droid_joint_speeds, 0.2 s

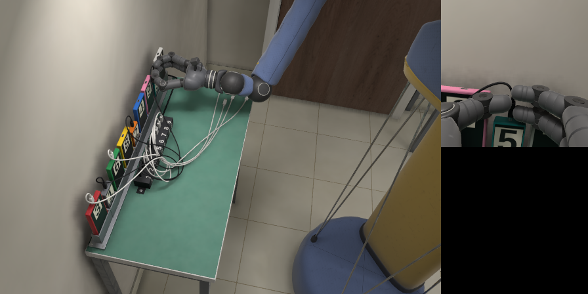R joints -11 53 -37 97 71 -24 129, 632 -690 953, 81 -58 2, -58 -81 6, 0, tips 0 -15 158, 15 5 160, -15 9 161. Torso joints 929. Base. Camera 896 324 1889, -28 -54 -79, -91 41 4

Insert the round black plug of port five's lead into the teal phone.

[0.01, -0.02, 0.00, -0.03, -0.01, 0.02, 0.01, 1.00, 0.000, 0.005, -0.002, 0.000, -0.005, -0.003, 0.000, -0.005, -0.005, 0.000, 0.000, 0.000, 0.00]
